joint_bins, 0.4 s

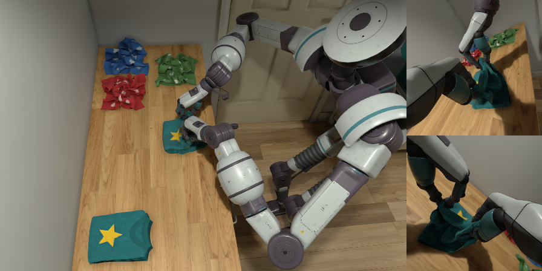R joints 67 66 -50 134 33 -71 56, 617 -233 902, 13 -1 -99, 98 14 13, 0, tips 17 43 153, 29 61 153, 11 65 156. L joints 75 30 -59 120 45 -63 16, 616 -117 901, 13 -20 -97, -52 82 -24, 0, tips 17 -51 152, 28 -67 155, 5 -66 153. Torso joints 425. Base. Camera 801 720 2019, -17 -59 -79, -98 20 5

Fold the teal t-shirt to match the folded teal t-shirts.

118 129 124 129 115 133 133 0 128 128 128 128 128 128 128 128 128 121 131 123 133 119 132 132 0 128 128 128 128 128 128 128 128 128 128 128 128 128
